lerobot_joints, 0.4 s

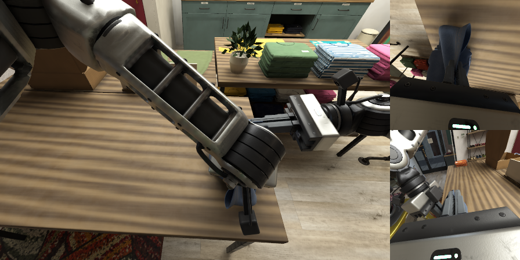R joints 83 80 -101 121 -10 43 75, 347 -131 1097, 5 98 -17, 100 -4 6, 4. L joints 109 -7 -111 118 -108 64 116, 294 -103 988, 34 -18 -92, 28 95 -8, 6. Torso joints 472. Base. Head 0 49. Camera 118 0 1342, 66 0 -75, 0 -100 0
{"right_j1.pos": 82.8, "right_j2.pos": 79.5, "right_j3.pos": -101.4, "right_j4.pos": 121.3, "right_j5.pos": -9.7, "right_j6.pos": 42.9, "right_j7.pos": 75.5, "right_grip.pos": 3, "left_j1.pos": 109.4, "left_j2.pos": -7.2, "left_j3.pos": -110.6, "left_j4.pos": 117.6, "left_j5.pos": -107.9, "left_j6.pos": 64.1, "left_j7.pos": 115.6, "left_grip.pos": 6, "t1.pos": 471.6, "forward.pos": 0.0, "left.pos": 0.0, "turn_left.pos": 0.0, "pan.pos": -0.1, "tilt.pos": 48.6}

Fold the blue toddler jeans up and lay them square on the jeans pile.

{"right_j1.pos": 82.8, "right_j2.pos": 79.5, "right_j3.pos": -101.4, "right_j4.pos": 121.3, "right_j5.pos": -9.6, "right_j6.pos": 43.0, "right_j7.pos": 75.5, "right_grip.pos": 4, "left_j1.pos": 109.4, "left_j2.pos": -7.2, "left_j3.pos": -110.6, "left_j4.pos": 117.6, "left_j5.pos": -107.9, "left_j6.pos": 64.1, "left_j7.pos": 115.6, "left_grip.pos": 3, "t1.pos": 471.6, "forward.pos": 0.0, "left.pos": 0.0, "turn_left.pos": 0.0, "pan.pos": 0.1, "tilt.pos": 48.6}
